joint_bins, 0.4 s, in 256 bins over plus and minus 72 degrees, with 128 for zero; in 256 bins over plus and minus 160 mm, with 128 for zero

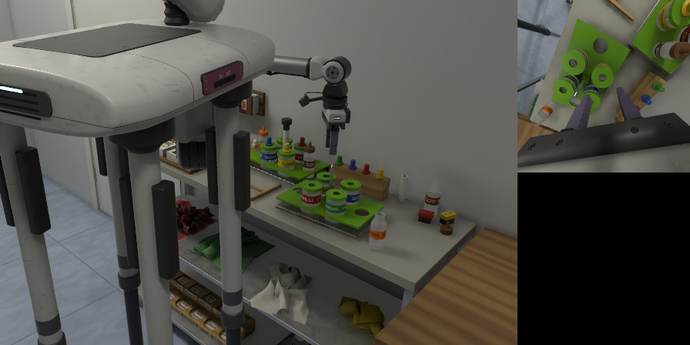R joints -29 110 78 118 67 91 -30, 575 -232 186, 0 -1 -100, 88 48 0, 46. Torso joints 598. Base. Camera -710 -616 709, 82 39 -42, 44 -90 2

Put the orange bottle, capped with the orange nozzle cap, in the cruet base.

103 121 126 135 132 131 148 107 128 128 128 128
